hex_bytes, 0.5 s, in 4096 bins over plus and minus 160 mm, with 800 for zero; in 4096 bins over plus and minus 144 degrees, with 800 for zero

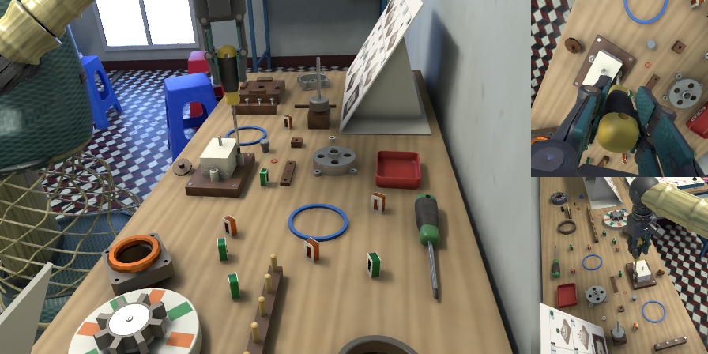R -81 218 743, 1 100 -1, 100 -1 5, 31. Camera 423, -4 51 86, 100 8 0

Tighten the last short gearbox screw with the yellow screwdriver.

7D683F8018067F8B3DCF6
